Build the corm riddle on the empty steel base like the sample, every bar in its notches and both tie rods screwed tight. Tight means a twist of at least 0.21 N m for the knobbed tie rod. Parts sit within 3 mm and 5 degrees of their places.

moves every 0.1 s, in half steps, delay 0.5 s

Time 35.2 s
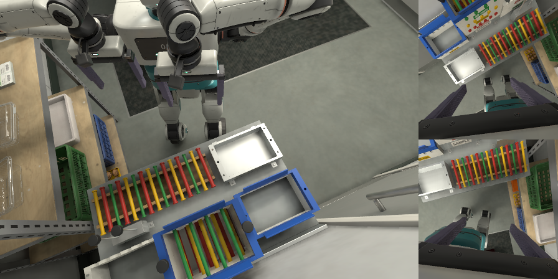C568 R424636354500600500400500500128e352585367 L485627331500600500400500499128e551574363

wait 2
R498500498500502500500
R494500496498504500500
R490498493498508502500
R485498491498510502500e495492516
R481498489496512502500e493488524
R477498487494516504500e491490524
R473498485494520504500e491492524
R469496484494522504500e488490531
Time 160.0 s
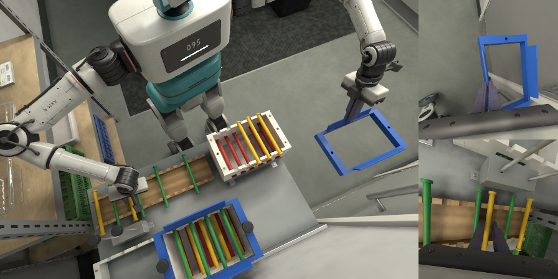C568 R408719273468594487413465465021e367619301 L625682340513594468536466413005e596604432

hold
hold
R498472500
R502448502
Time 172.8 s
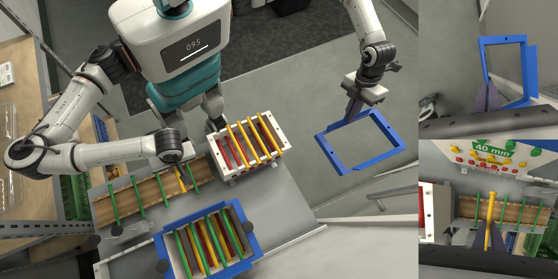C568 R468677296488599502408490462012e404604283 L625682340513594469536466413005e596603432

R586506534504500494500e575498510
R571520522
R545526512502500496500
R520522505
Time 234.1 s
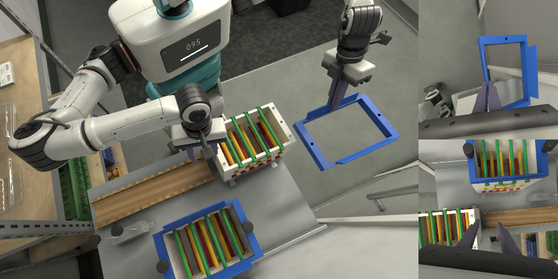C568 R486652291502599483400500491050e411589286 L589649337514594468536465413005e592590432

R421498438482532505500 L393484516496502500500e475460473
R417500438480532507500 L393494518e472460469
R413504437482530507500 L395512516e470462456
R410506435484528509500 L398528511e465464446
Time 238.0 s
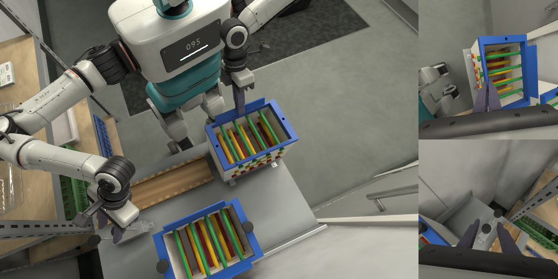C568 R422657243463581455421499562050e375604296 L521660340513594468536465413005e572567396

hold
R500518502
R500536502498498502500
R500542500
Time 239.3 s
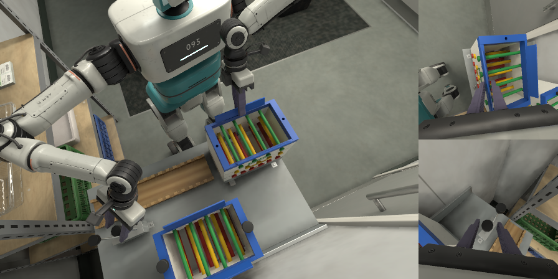C568 R422667243463581454421498561050e375606295 L521660340513594467535465413019e572567396

R500500500500500500464
hold
hold
hold
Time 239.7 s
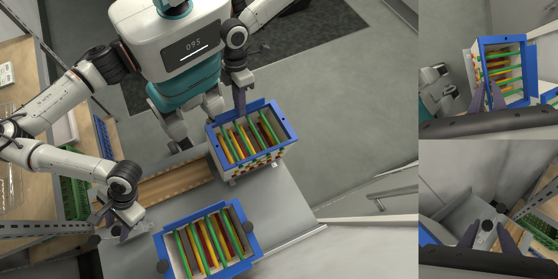C568 R422667243463581454421498561036e375606295 L521660340513594467535465413019e572567396

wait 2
R500464500 L497470510
R500428500 L493438520500500500532e498476544
R500418502 L503430524502508500500
R504426502 L519436519504516502500
R526450505500496500500e520474493 L541436514506524502500
R551472511500490500500e533470486 L559436513508532502500
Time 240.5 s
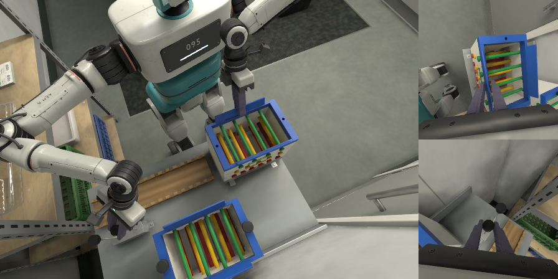C568 R422665243463581454421498561030e375606295 L520657341513594467535465413019e572566398

R573474522498486500500e545466482 L565448513508534502500
R590466531500482500500e553458481 L567466510508534500500
R594462537500478500500e559444489 L566486506508536500500
R594462537500478500500e560430499 L566506504508536500500
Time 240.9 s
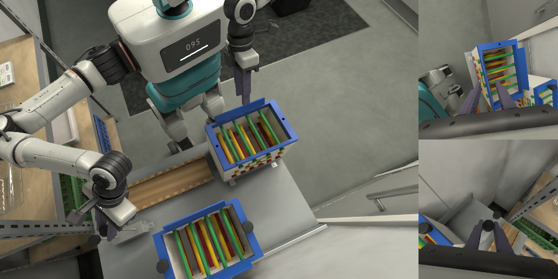C568 R424649244464581454420499560030e377601295 L525642345509594468525467409051e578567412

R592460537500476500500e560438503 L562518505508534498500
R592458537502476498500e558454501 L558520503508534496500
R592456535502474498500e557452509 L556522501508534496500
R592454535500472500500e555446517 L554522499508534496500
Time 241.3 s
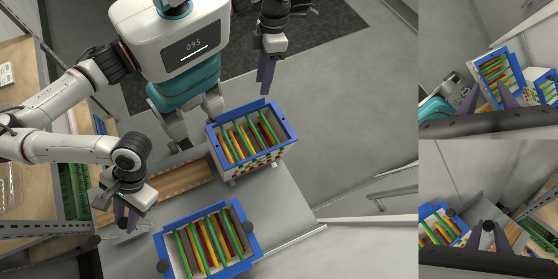C568 R443642250470581449413499549030e388591292 L539634348499596473500473404051e587578424

R592450535500470500500e551454517 L554524499508536496500
R590448533500468498500 L554524499508536496500
R588446533500466498500 L554522497508534496500
R586442534500466500500 L556522495506534496500
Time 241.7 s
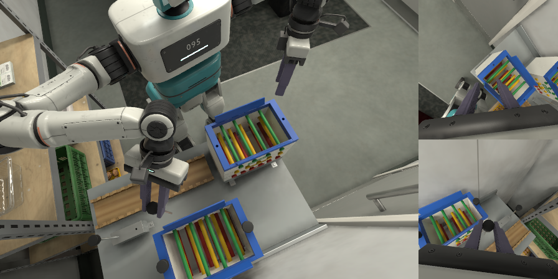C568 R464633258480581445405499532030e402578293 L553638348494598480474479406051e591586427

R586440536500466500500 L558524495506534494500
R584440538500466498500 L562526495506534494500
R582442542500464498500e539476522 L564526495506534494500
R583444546500464500500 L568528496506534492500
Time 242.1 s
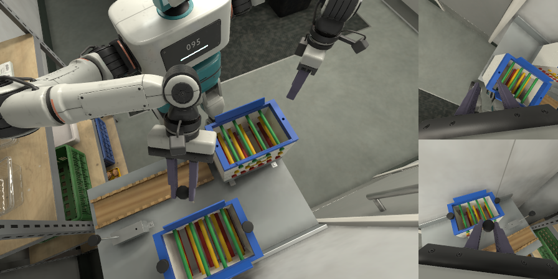C568 R484621266494581442400499508030e413570296 L565643348492599488449486415051e593591426

R585448552500466500500 L574530498504536492500e502506492
R583454556500466498500 L580534498504536492500
R583460560500468498500 L580534498504532492500
R581466564500470500500 L572534498504528494500
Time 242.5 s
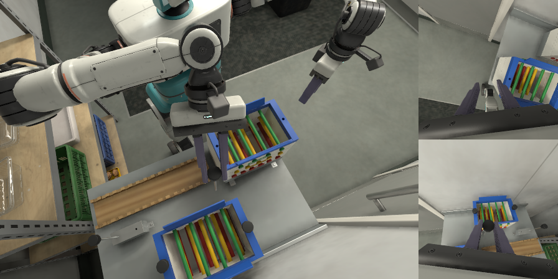C568 R503608275510581443402499481030e423565300 L578649347493600494428491431051e594595424

R582472568500470500500 L552528499502520496500
R580478572500472498500 L528520501500510496500
R578486574500474498500e554494535 L510510501500506496500
R576496576500474498500e552496537 L502506500
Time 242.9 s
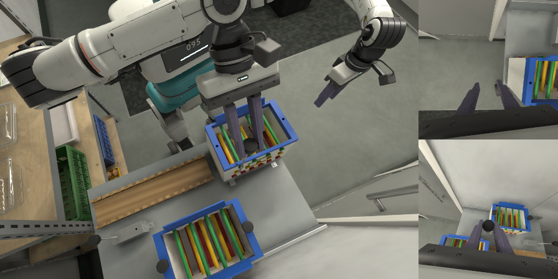C568 R522597287524582448410499456030e435562305 L596656346498600499412497452051e595597422

R570512580500476500500 L500504500
R566528579500478500500 L500502500
R560538575502480498500
R552540569502482498500
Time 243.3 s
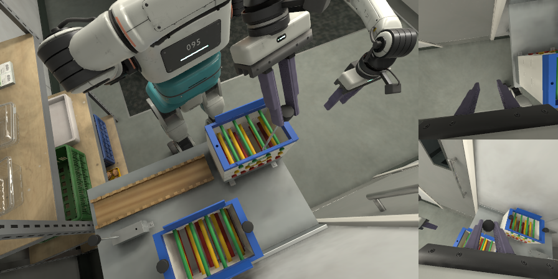C568 R540593303535582454421499438030e448560312 L603661346500600500408500462051e595599421

R535534550500488500500
R520524529500492500500
R509516512
R502510504
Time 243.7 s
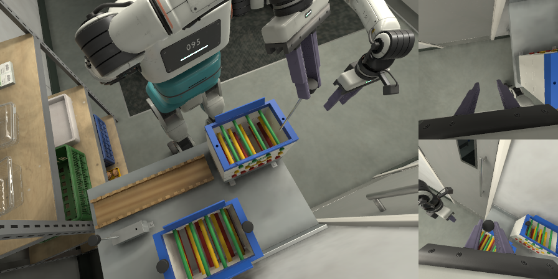C568 R553597319541582460432499427030e457561318 L603662346500600500408500462051e595599421

R500506500500498500500
R500504500
hold
hold
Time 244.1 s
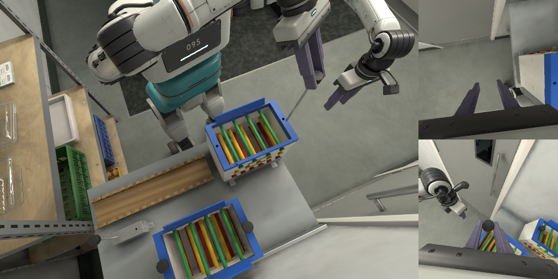C568 R560604328545582464438499421030e464564321 L603662346500600500408500462051e595599421

hold
R496502508
R493506514
R493510514
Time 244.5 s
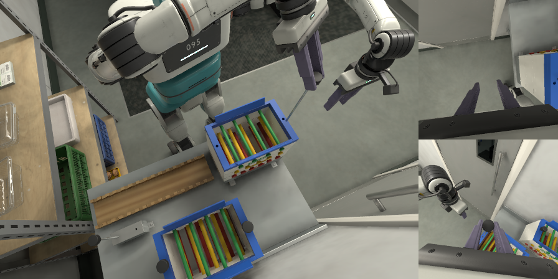C568 R560605328545582465439499421030e463564320 L603661346500600500408500462051e595599421

R495514510
R496514504
R498514502
hold
hold
